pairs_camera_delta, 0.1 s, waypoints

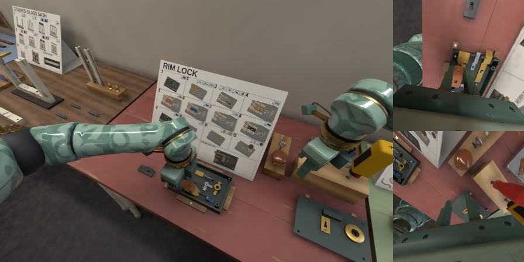R 284 98 463, -1 66 75, 86 -38 34, 32. L -46 151 552, -1 67 74, 46 -66 60, 23. Base. Head 0 48. Camera 565, 0 -67 -74

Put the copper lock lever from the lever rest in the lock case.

R: position x=+0 y=+0 z=+0 rotation rx=-0.3 ry=+0.1 rz=-0.1 grip=+1 | L: position x=+9 y=+4 z=+0 rotation rx=+0.1 ry=+0.2 rz=-0.2 grip=-23 | base forward=+0 left=+0 turn_left=+0.1 | head pan=-0.2 tilt=+0.1
